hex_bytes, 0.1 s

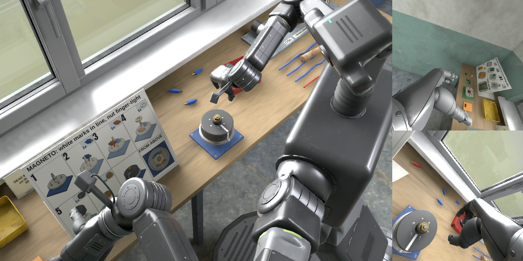R 73 1049 901, 15 98 16, -63 -4 78, 32, tips 14 14 125, 15 79 126, 7 43 74, -10 40 66, -22 39 60. L -275 775 294, -66 65 38, 38 -14 91, 96, tips 15 12 123, 21 -106 124, 4 -106 125, -13 -107 122, -28 -104 102. Base. Camera 1237, -1 81 58, 100 2 0

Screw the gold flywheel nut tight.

74084481A76D75865EAA4800800800800800800800800800800800800800800800800800800800800800000800800800800800800800800800800800800800800800800800800
